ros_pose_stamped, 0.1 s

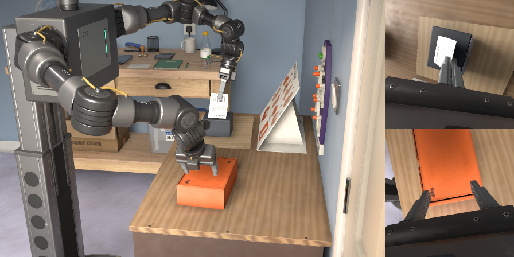R 540 -168 119, 0 57 -82, 100 2 2, 80. L 457 461 160, -18 -33 -93, -7 94 -32, 0. Base. Camera 903 -1485 785, -26 90 -36, 96 27 -2
right_pose: {position: {x: 0.5404, y: -0.1680, z: 0.1194}, orientation: {x: -0.665, y: -0.683, z: -0.218, w: 0.208}}
right_gripper: {position: 0.0798}
left_pose: {position: {x: 0.4568, y: 0.4615, z: 0.1601}, orientation: {x: 0.022, y: -0.981, z: 0.166, w: 0.094}}
left_gripper: {position: 0.0003}
base: {forward: 0.0000, left: 0.0000, turn_left: 0.000}

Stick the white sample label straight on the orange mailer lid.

right_pose: {position: {x: 0.5403, y: -0.1674, z: 0.1197}, orientation: {x: -0.665, y: -0.683, z: -0.217, w: 0.208}}
left_pose: {position: {x: 0.4593, y: 0.4380, z: 0.1985}, orientation: {x: 0.034, y: -0.981, z: 0.167, w: 0.092}}
left_gripper: {position: 0.0000}
